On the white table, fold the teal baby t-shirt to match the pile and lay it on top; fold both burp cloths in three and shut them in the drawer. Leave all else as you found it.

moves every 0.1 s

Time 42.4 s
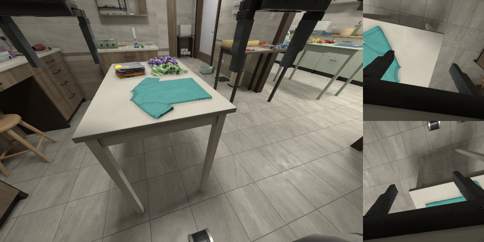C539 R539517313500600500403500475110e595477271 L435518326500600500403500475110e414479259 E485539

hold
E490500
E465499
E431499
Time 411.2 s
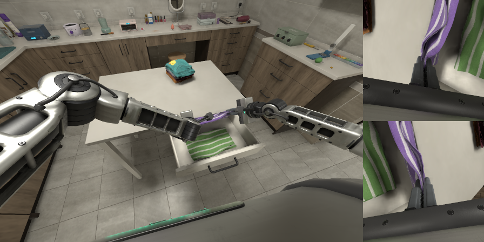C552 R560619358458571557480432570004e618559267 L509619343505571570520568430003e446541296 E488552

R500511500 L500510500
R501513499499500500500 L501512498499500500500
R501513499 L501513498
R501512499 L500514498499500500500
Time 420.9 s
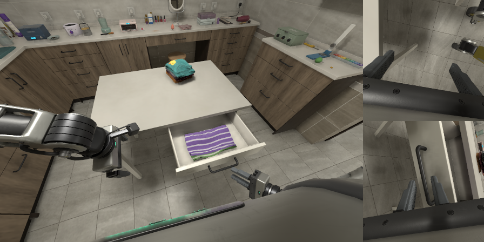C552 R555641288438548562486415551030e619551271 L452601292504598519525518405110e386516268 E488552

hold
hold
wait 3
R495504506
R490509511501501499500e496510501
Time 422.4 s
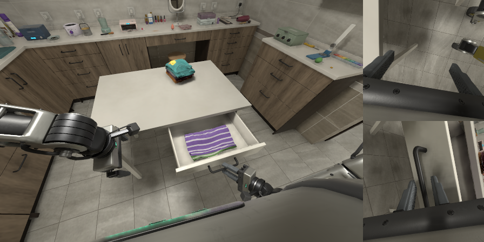C552 R549646295439547564486414550030e616558273 L452601292504598519525518405110e386516268 E488552

R500500500500500500490
hold
hold
hold
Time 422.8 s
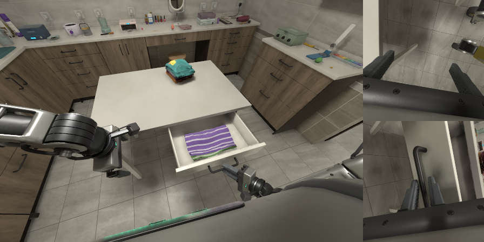C552 R549646295439547564486414550020e616558273 L452601292504598520525518405110e386516268 E488552

R500500500500500500490
hold
hold
R500499500501500500495
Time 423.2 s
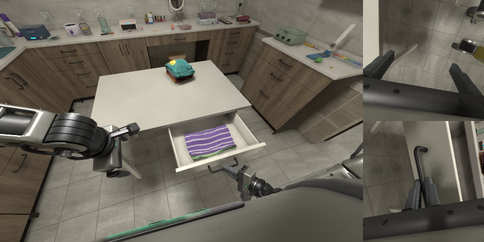C552 R549646295439547564486415550010e616558273 L452601292504598519525518405110e386516268 E488552

R500499500501500500495
R500499500500500500495
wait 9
R499498503
R498498505
R497498509
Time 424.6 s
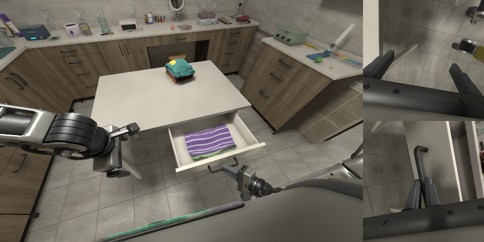C552 R549646296439548563485415550010e616557273 L452601292504598520525518405110e386516268 E488552

R496498512
R495498516 L500500501
R495498518
R494498521
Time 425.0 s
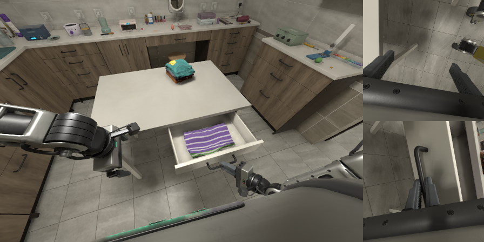C552 R548646299439549563485415551010e616557274 L452601292504598520525518405110e386516268 E488552

R493498524
R492498526
R492498528
R491498530
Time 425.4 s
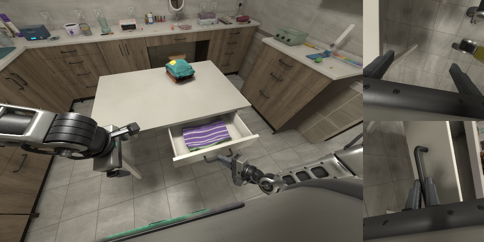C552 R545646308439549563485415551010e614557276 L452601292504598520525518405110e386516269 E488552

R491498531502501501500
R491498532
R490498533
R490498534
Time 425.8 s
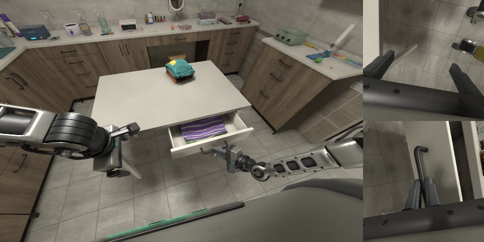C552 R542646320439548563485415551010e612558280 L452601292504598520525518405110e386516269 E488552

R490498534e490503514
R490498534
R490498535
R490498535
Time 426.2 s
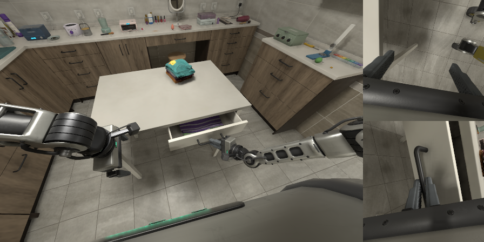C552 R538646332439548563485415551010e609559285 L452601292504598520525518405110e386515269 E488552

R491498534
R491498532
R491498531
R492498530
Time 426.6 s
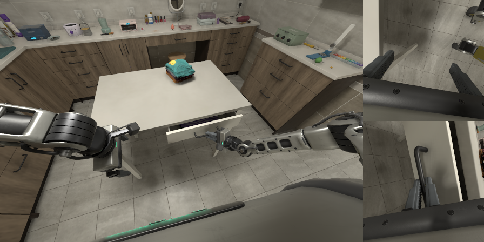C552 R535646343439548563485415551010e605560289 L452601292504598520525518405110e386515268 E488552

R492498529
R493498527
R493498525
R494498523
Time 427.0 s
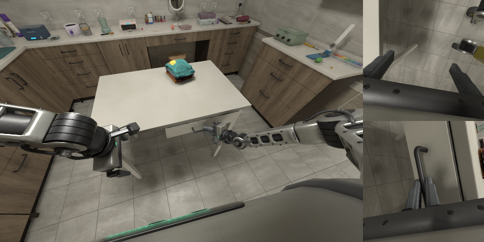C552 R533646351439548563485415550010e601561292 L452601292504598520525518405110e386515268 E488552

R495498520
R495498518
R496498517e490500509
R496498516e491500508
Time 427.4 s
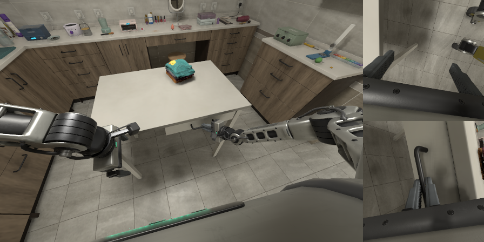C552 R531646356439548563485415550010e598562295 L452601292504598520525518405110e386516268 E488552

R496498515
R497498515
R497498514
R497498513
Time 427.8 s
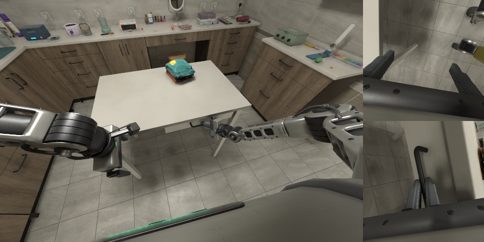C552 R530646360439548563485415550010e596562297 L452601292504598520525518405110e386516268 E488552

R497498512
R497498512
R498498511
hold
hold
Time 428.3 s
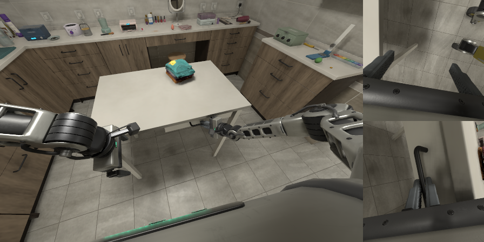C552 R530646361439548563485415550010e595562298 L452601292504598520525518405110e386516269 E488552

R499498507
R499498505
R500498504
R500498503501501501510
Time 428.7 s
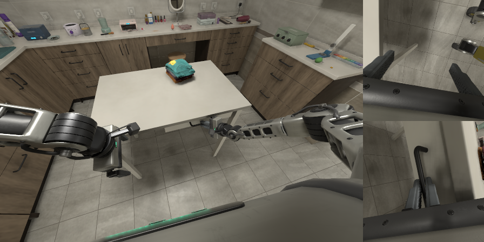C552 R530646361439548563485415550010e595562297 L452601292504598520525518405110e386515268 E488552

R500498503501501501504
hold
R500499500501500500500
R500499500501500500514
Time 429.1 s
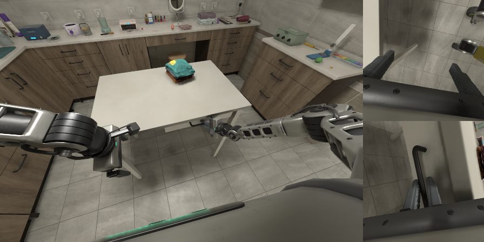C552 R530646361439547564486414550015e595562297 L452601292504598519525518405110e386515268 E488552

hold
hold
hold
hold
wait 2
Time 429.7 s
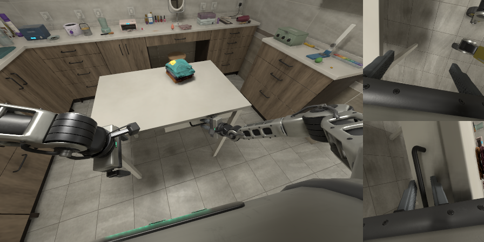C552 R530646361439547564486414549029e595562297 L452601292504598520525518405110e386516268 E488552

R502499498
R503498496
R506496494
R509493492
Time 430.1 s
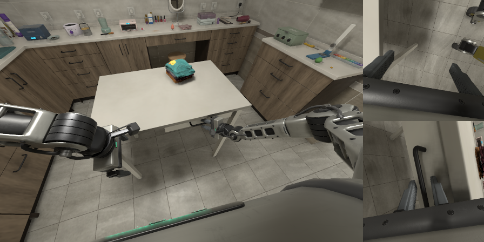C552 R531645360439547564486414549029e597561296 L452601292504598519525518405110e386516268 E488552

R510491489
R511491488500500500503
R512491487
R513491487500500500515
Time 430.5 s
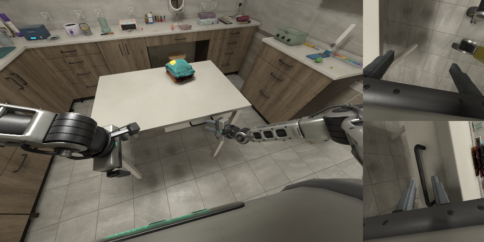C552 R536641354439547564486414549032e604557292 L452601292504598519525518405110e386516268 E488552

R513491486499500500500
R513491485499500500513
R513490485499500500500
R514490484498500499514
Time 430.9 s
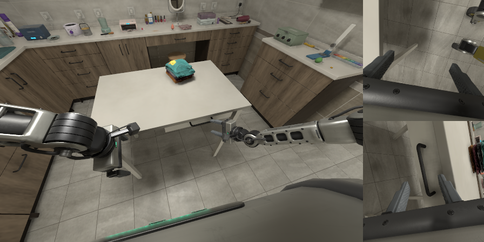C552 R542637348439548564486415551056e610553287 L452601292504598519525518405110e386516268 E488552

R515489482
R516489481499500500513
R517489480498499500500
R518488479498499500514
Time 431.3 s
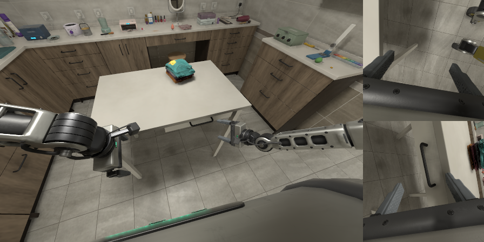C552 R549632339440550562485416553083e617546280 L452601292504598519525518405110e386516268 E488552

R518487478499500500500
R519487477499500500513
R520487476498500500500
R519488476
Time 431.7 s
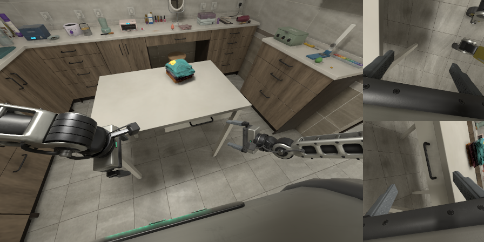C552 R558626329440552561485418555110e623538270 L452601292504598519525518405110e386516268 E488552

R511493485
hold
hold
R500500501
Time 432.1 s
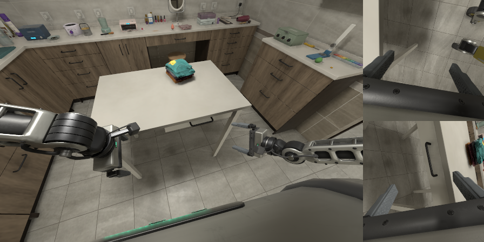C552 R561624325440552561485418555110e624535266 L452601292504598519525518405110e386515268 E488552

hold
hold
R500500500
hold
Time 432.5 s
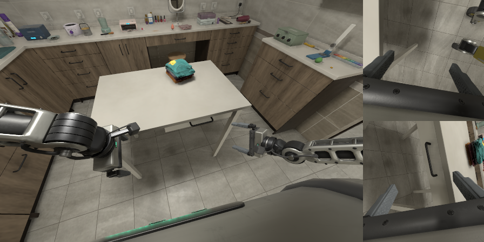C552 R561624325440552561485418555110e624535266 L452601292504598520525518405110e386515268 E488552

hold
hold
hold
hold
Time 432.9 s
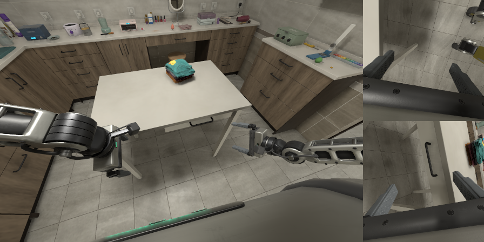C552 R561624325440552561485418555110e624535266 L452601292504598520525518405110e386515268 E488552

done
